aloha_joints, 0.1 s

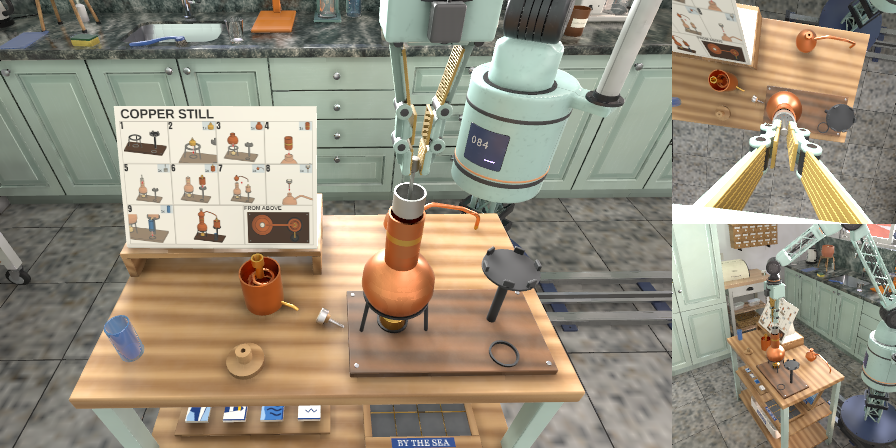R joints -14 28 99 0 52 -33, 754 183 400, 0 0 -100, -74 68 0, 12. Torso joints 151. Base. Camera 1178 471 702, -52 -55 -65, -73 69 0
[-0.248, 0.492, 1.736, -0.001, 0.910, -0.579, 0.07, 0.151, 0.000, 0.000, 0.000]

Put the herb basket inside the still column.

[-0.248, 0.502, 1.748, -0.001, 0.888, -0.579, 0.00, 0.151, 0.000, 0.000, 0.000]
